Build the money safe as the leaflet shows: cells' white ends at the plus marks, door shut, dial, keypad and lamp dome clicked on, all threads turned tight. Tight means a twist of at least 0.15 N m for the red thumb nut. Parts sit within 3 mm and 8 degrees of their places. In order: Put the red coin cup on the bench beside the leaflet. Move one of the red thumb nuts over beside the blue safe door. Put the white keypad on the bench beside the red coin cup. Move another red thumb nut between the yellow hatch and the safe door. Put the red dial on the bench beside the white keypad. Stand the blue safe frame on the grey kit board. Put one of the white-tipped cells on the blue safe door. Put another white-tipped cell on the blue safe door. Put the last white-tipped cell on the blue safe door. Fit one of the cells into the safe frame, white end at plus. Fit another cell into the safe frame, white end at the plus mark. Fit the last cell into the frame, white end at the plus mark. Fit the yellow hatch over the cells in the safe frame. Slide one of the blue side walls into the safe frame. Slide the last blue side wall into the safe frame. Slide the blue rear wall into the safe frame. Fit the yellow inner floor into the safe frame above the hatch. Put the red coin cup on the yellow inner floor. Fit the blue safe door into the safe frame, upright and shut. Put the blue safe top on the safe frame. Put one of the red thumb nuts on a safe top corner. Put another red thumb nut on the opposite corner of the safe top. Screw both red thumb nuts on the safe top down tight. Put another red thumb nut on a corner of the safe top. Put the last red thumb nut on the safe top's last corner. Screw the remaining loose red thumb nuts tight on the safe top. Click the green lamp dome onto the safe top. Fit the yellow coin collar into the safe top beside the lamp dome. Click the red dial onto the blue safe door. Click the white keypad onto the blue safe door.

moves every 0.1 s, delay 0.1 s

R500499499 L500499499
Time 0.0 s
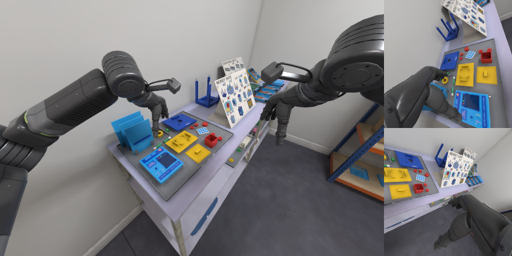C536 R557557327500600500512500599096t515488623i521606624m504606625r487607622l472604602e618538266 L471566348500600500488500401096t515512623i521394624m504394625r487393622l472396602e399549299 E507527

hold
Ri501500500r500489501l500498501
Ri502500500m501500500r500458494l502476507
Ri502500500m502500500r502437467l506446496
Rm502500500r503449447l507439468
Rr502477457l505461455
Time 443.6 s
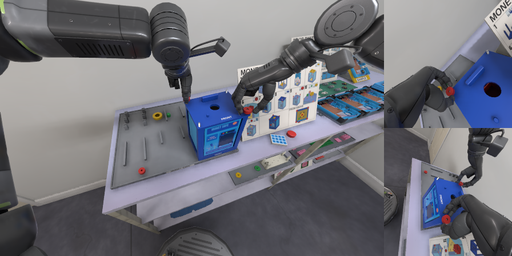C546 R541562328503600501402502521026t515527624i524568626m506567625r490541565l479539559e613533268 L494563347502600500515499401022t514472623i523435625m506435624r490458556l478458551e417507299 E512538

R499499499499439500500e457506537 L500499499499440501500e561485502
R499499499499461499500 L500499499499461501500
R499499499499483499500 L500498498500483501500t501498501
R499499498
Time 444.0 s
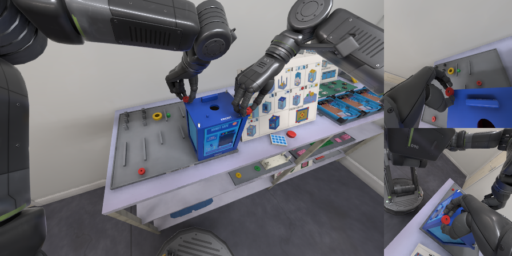C546 R540563328501600501410501456026t515527624i524568626m506567625r490541565l479539559e600537280 L494563347502600501572499431022t514472623i523435625m506435624r490458556l478458551e438501299 E512538

hold
Ri500498500 Lt501499500i500499500m500499501r500501503l500501502
Rt500504501i500494500m500495500 L499500499t500501500i500501500m500501501r500501510l501503509
R499499500501501500500 L498499498t501485496i499507498m500506498r500501508l501502507
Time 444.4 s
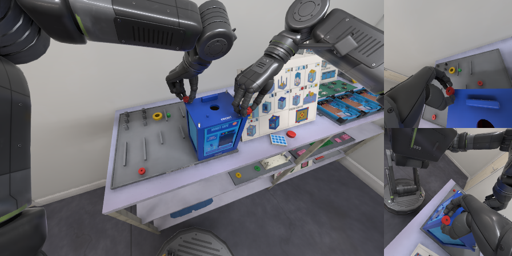C546 R541563328502600500411502455026t515527624i524567626m506567625r490541565l479539559e599537281 L494563347502600501573499431021t515471624i524435625m506434625r490459558l478459552e439501300 E512538

R499499500501502500500t500505500 L498499498500501500500t503470488i498515495m500514494r500499502l501500502
Rt501507498i499496499m500498499 L498498498500502500500t505461481i497519492m499517491r500500497
R500499499500516499500t502515495i498493497m500494497r500500497l500500498 L498498499500516500500t504463482i497519493m499515493r500500497
R499499499501538499500t502517494i498492497m500493496 L498498499500538500500i497520492m499515493r500500497l500500498e465503496
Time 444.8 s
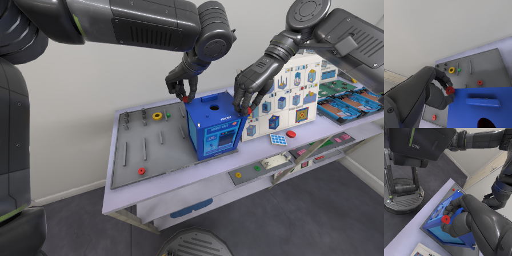C546 R540563328502600501410502457018t515530625i524562626m506564625r490541565l479539559e599537281 L493563346502600501571499429015t516467623i523436625m505438624r490459562l479460556e438501300 E512538

R499498499501556500500t501511497i499495498m500495498r500500497l501500497e538492466 L498498499501555500500l500500498
R499498498502562501500t501514495i499492497m500493497r500500497l501501497 L498498499501562500500t502467484i498519493m501513494r500500497l500500498
R499498499502561502500t502522492i498488496m500490496e528479463 L498498499502562499500t501472488i498516495m501510496r500499497l500499498e443525497
R499498499502557501500r500500497l500500498 L499499499502559499500t500476490i498515495m501509496l500499498
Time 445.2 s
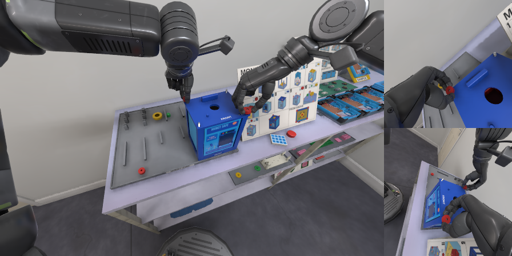C546 R541563328503600500404503527016t514531624i524561625m506563625r490541561l479539555e611534270 L493563346501600499508499400014t517467623i524437625m505438624r490459559l479460554e422503298 E512538

R499498499502554501500t504524491i498487496m499487495r500500497l500500498e507468475 L500498499502555499500t499479492i498512497m500508497l500499498
R499498499502552501500l500500498 L500499499501553500500t499482494i498510497m500507498r499499498l500499498
R500498499502551501500t504523492i498488496m499489495r500501497l500501498 L500499499501551500500t499484495m500506498
R500498499501552501500t503519493i498490496m500491496 L500499499501552499500t500487496i498509497m500505498r500499499e486545514
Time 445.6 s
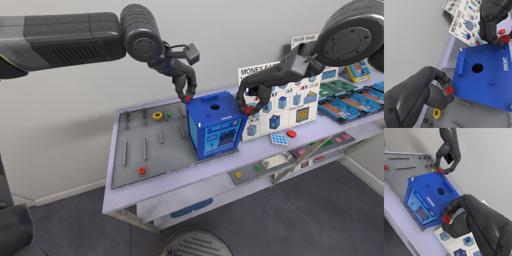C546 R541562328503600500446501584015t514531624i524560625m506562625r490541558l479540553e615523260 L493563346501600500439501420015t515467624i524436625m506437625r490458556l478458551e405515298 E512538

R500498499501553501500t502517495i498492497m500492497l500501499 L500499499501552499500t500488496i499508498
R500498499502555501500t502514496i498493498m500493498r499501499l500501499e465466511 L499499500501554500500t501487496r500499500e509552525
R500498499502556500500t502513496m500494497 L500499499502556500500t501484494i499509497m501506497
R500498499501559500500t502511497i499494498m500494498r499501499l500501499e449470520 L500500499501560500500t501483494i498510496
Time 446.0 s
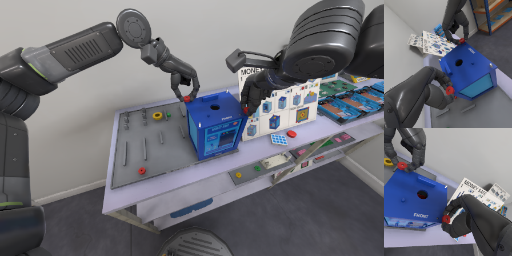C546 R541562328502600501514499599016t515531624i524561625m506563625r490542556l478541551e607511261 L493563346501600500402501479016t515468624i524437625m505437625r490457556l478458551e403532304 E512538

R500499499501562500500t501509498i499494498m500495498r500501499e441472521 L501499499502562500500m500507497
R501499498501562500500t501508498i499495498m500496498e441478519 L501499498502562500500i498510497
R501498498501545500500t501504499i499498499m500498499 L501498497501546500500t500493498i499504499m500503499
R500498498501522500500t501500500i500501500m500501500r500499501 L501498498500523500500t500501500i501500500m501500500
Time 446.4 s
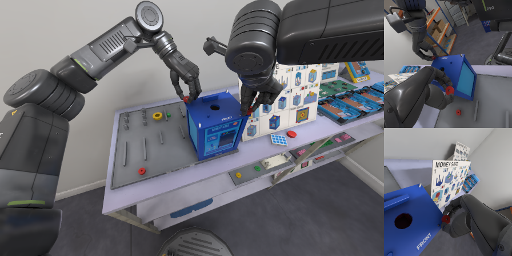C546 R541563328502600500581498558017t515530624i524561625m506563625r490543556l478542551e586500268 L493563346502600500417502556016t515467624i524437625m505437624r490457556l478458551e418539313 E512538

Rt500499500i500501500m500501500 Lt500501500i500499500m501499500
Rt500499500i500502500m500502500 Lt500501500i500498500m500498500
Rt500498500i500502500m500502500 Lt500501500i500497500m500497500
Rt500497500i500502500m500502500 Li500498500
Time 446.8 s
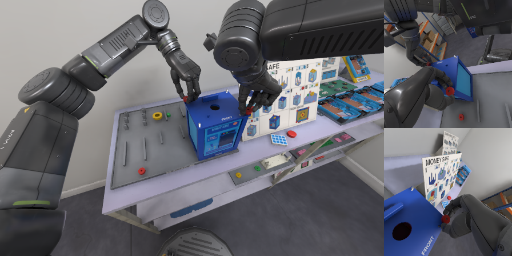C546 R540562328502600501587497549021t515529624i524564625m506565625r490542556l478542551e581499270 L493563346503600500424502565021t514471624i524435625m506435625r490457556l478458551e424539315 E512538

Rt500498500i499502500m500501500
R501500499500498500500 L501499499501498501500t501499499m500501500
R501500499499480500500 L501499499500480501500
R501499499499457500500i500501500r500499502l501498502e538507485 L500499499500456500500e460499486
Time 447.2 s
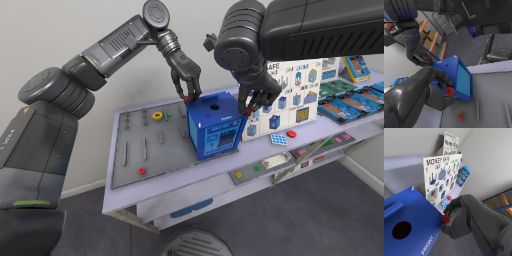C546 R540562328502600501585498552025t515527624i524567625m506567625r490542556l478542551e581499270 L493563346502600500422501563023t515471624i524433625m506434625r490457556l478458551e424539315 E512538

R501499498499443500500r500499506l501497503 L500499498499442499500
R500498497499439500500m500501500l500499504 L500498497499439499500e454489477
R501499498499441500500l500499503e551528481 L501498498499442499500e465476477
R501499500500445500500m501501500r500500502 L501498499500445499500e476460474
